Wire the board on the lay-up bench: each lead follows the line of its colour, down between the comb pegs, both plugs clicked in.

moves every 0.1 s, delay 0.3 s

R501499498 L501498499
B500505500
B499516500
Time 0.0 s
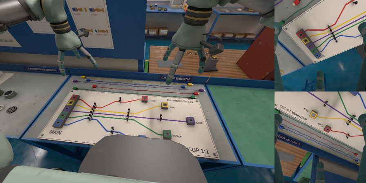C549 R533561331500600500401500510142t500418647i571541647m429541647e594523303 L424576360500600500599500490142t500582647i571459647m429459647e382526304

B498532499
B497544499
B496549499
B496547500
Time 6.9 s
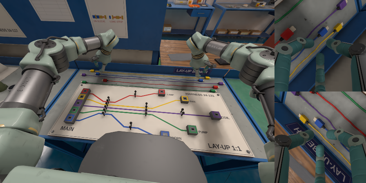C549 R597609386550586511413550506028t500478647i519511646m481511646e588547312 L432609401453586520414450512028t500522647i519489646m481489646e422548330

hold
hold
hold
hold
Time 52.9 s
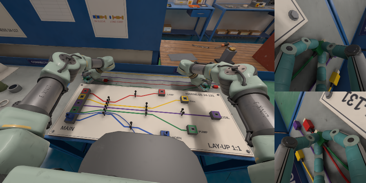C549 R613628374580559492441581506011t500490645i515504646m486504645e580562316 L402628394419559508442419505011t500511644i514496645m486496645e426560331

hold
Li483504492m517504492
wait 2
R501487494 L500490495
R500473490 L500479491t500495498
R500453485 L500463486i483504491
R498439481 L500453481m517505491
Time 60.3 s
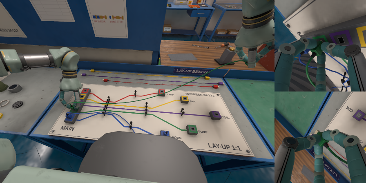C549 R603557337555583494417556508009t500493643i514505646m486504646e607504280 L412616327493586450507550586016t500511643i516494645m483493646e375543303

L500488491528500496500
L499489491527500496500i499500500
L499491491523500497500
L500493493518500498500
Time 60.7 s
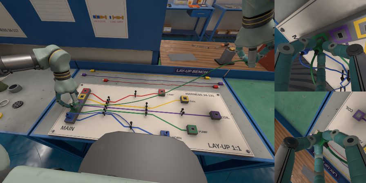C549 R603557337555583494417556508009t500493644i514505646m486504646e607504280 L412613327497597476509524597018t500513643i517493646m482492646e366543291

L500495495511500498500t500503501i500499500m501499500
Lt500505503i501498501m501498501
Lt500506503i501497501m500497501
L501499499
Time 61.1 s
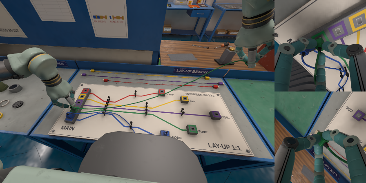C548 R603557337555583494417556508009t500493644i514505646m486504646e607504281 L412611325500600498509502600018t500514643i516493645m483492646e359546280

Li501498501m500498501
Lm499498501
Lt500501500
hold
L501499498501501501500t500496500i496503500m505503500
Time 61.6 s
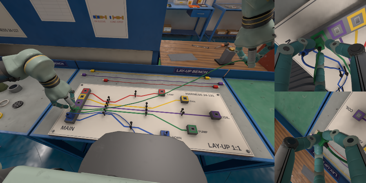C549 R603557337555583494417556508009t500493644i514505646m486504646e607504280 L412611325500600500509500600024t500519646i517490647m483489647e359546279

L502498497m505504499
L503498496t500496500i495503500m505504499
L503498496t500496500i495503499m505504499
L502498497t500496500i495502500m504503500
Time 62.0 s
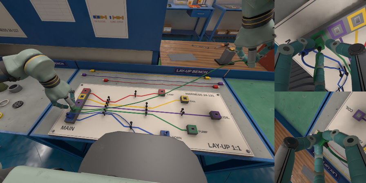C549 R603557337555583494417556508009t500493644i514505646m486504646e607504280 L412611325500600500510500600019t500517646i515492647m485491647e359546279

Ri475491485m524493486 Lt500496500i496502500m504502500
L500499500t500499500i497501499m503501499
L498501502t500495497i491505495m509504495
L497503504t500490495i485508491m515508491
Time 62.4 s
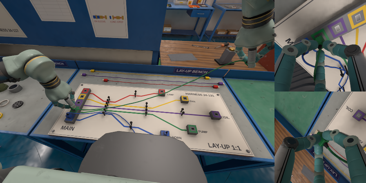C548 R603557337555583494417556508009t500493644i514505646m486504646e607504280 L413611324500600500510500599010t500513646i512494647m489494647e359546279

L497506504t500488494i482510489m518510489
L498508503
L498511502
L497513502
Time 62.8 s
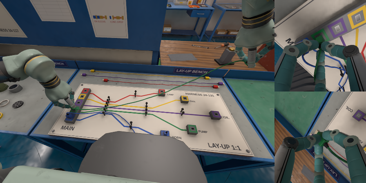C548 R603557338555583494417555508008t500493643i514505646m486504646e607504281 L412611325500600500510500599007t500509645i511494647m489494647e359546280

L497515503
L498513502
hold
hold
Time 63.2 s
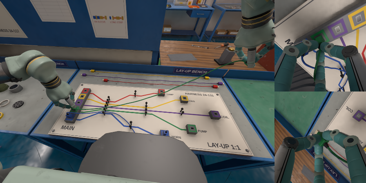C548 R603557338555583494417555508008t500493643i514505646m486504646e607504282 L412612326500600500510500599007t500508645i511494647m488493647e359547280

hold
hold
L499512501
hold
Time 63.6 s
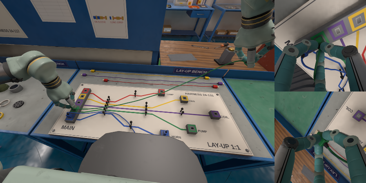C548 R603557338555583495417555508008t500493643i514505646m486504646e606504282 L411612326500600500510500599007t500508645i512493647m489493647e359547281

hold
R499500500 Li481511489
R502505500t500506497i476492486m522493487 L499507500t500493496i484509491m516509491
R506511500t500505498i477493487m522494488 L499501499t500501499i493504495m507504495
